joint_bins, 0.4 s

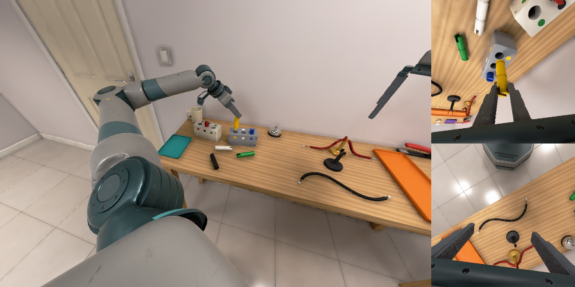R joints 120 -8 -116 37 -49 98 -140, 713 45 345, 0 0 -100, 0 100 0, 128. L joints 116 92 -106 113 87 -60 10, 574 551 193, 62 -14 -77, 21 98 0, 24. Torso joints 624. Camera 104 73 559, 44 62 -65, 82 -58 0

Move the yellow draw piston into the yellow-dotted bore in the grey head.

128 128 128 128 128 128 128 255 121 129 124 129 123 138 129 0 128
